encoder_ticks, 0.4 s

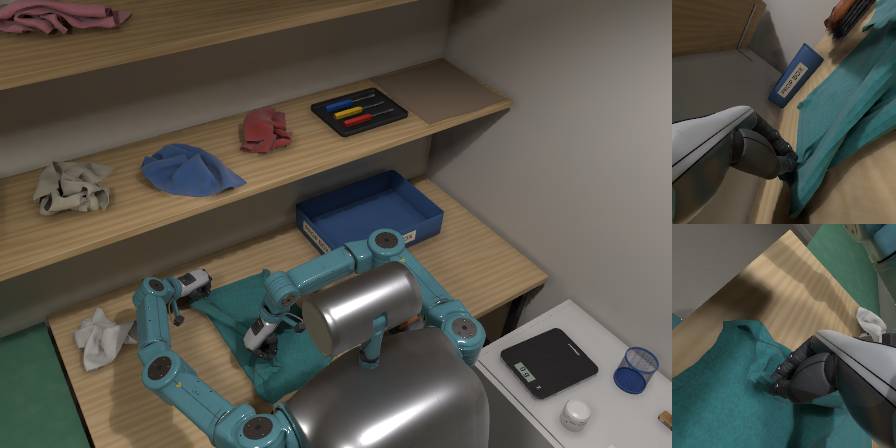R joints 105 9 -93 99 86 -69 10, 432 59 47, 0 -32 -95, 17 93 -31, 0, tips 16 38 125, 22 51 126, 4 48 126. L joints 86 20 -67 39 122 -55 -81, 722 113 36, 28 -31 -91, -24 89 -38, 0, tips 13 -40 125, 21 -47 124, 6 -50 125. Torso joints 209. Base. Camera -444 472 1311, 63 -43 -65, -53 -84 4
3247,2145,988,3170,3026,1262,2165,0,16,38,125,22,51,126,4,48,126,3029,2280,1283,2486,3433,1427,1130,0,13,-40,125,21,-47,124,6,-50,125,209,0,0,2048

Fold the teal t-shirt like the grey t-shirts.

3239,2166,973,3190,3014,1259,2165,0,20,76,105,18,27,113,5,35,118,3026,2257,1296,2448,3444,1414,1113,0,19,-75,107,19,-28,113,5,-39,119,209,0,0,2048
